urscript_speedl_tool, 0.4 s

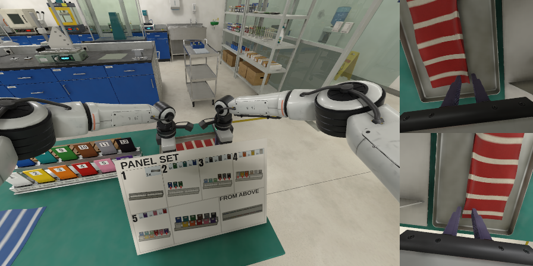R 88 519 441, -1 100 2, -20 -2 98, 30. L -122 518 396, -1 100 3, 20 3 -98, 30. Base. Head -5 42. Camera 552, 0 67 74, 100 0 0

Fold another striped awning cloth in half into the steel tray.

speedl(in_tool([0.000, -0.015, -0.023, 0.00, 0.00, 0.00]), a=5) # right
rq_move(195) # right
speedl(in_tool([-0.001, 0.014, -0.023, 0.00, 0.00, 0.00]), a=5) # left
rq_move(195) # left
set_base([0.000, 0.000, 0.000])
set_head([0.00, 0.00])
